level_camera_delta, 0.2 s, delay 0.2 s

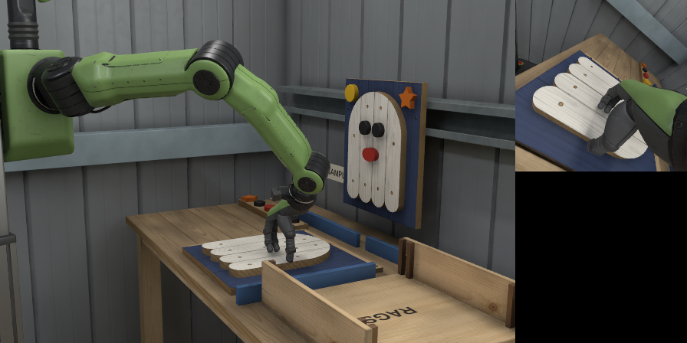R 51 433 1315, 1 100 0, -44 0 90, 61, tips 15 9 124, 23 84 125, 6 84 125, -10 40 66. Base. Camera 486, 0 19 98, 100 0 0

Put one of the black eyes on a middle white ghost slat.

R499467501500500500501t500500500i500500500m500500500r500500499 B500500500
